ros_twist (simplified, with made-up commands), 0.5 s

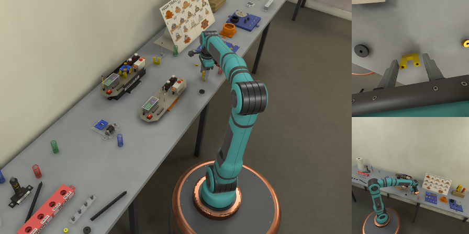R 236 -468 897, 0 0 -100, 40 -92 0, 51. Camera 201 1031 2125, 8 -68 -73, -98 -17 6

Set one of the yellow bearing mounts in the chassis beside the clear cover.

twist: {linear: {x: 0.000, y: 0.001, z: 0.000}, angular: {x: 0.00, y: 0.00, z: 0.00}}
gripper: {position: 0.031}
